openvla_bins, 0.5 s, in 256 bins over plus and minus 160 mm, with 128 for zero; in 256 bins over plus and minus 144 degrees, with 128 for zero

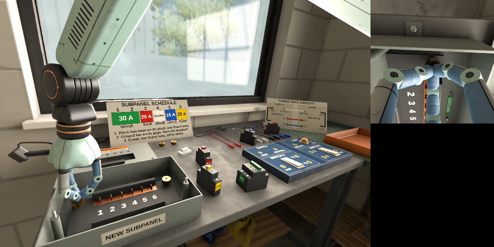R -248 166 392, -12 96 26, 3 -26 96, 0, tips 0 -6 143, 7 3 143, -4 4 143. Base. Camera 330, 5 -95 -30

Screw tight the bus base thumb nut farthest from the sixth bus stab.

128 128 128 121 182 143 3 128 128 128 128 128 128 128 128 128 128 128 128
